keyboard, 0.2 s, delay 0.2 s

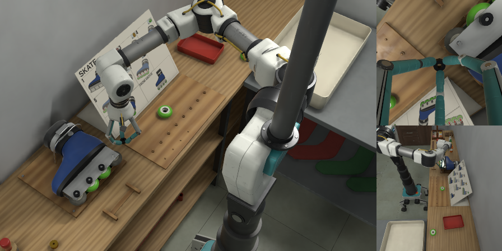R -168 1362 961, -1 100 0, -95 -1 32, 16, tips 0 -13 198, 12 7 199, -13 10 200. Base. Camera 1487, 3 80 60, 100 -4 0

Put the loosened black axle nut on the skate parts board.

> d24 f1 w26 e20 x15 thumb 0 2 0 index -2 -1 -1 middle 1 -2 -1
